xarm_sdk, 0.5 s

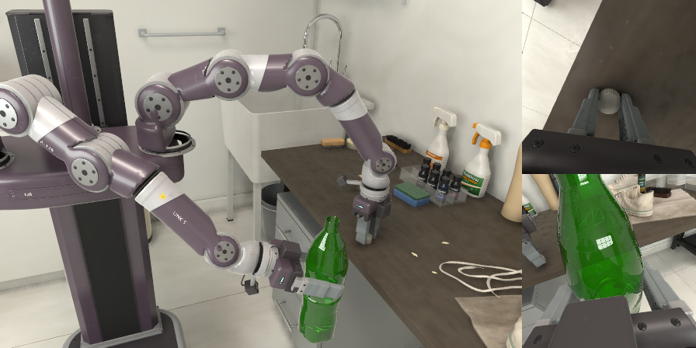R 405 446 838, 23 92 -32, 97 -24 0, 82. L 234 663 766, 0 1 -100, -34 94 0, 30. Camera 922 102 1368, -83 31 -45, 34 94 3
right.set_servo_cartesian([405.3, 446.3, 837.9, 179.8, -71.2, 76.0])
right.set_gripper_position(743)
left.set_servo_cartesian([234.4, 662.6, 766.4, 179.8, 0.2, -159.9])
left.set_gripper_position(269)

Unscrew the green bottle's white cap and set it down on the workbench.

right.set_servo_cartesian([405.3, 446.2, 839.0, 179.8, -71.3, 76.1])
right.set_gripper_position(660)
left.set_servo_cartesian([234.6, 662.3, 766.3, 179.8, 0.2, -159.9])
left.set_gripper_position(396)
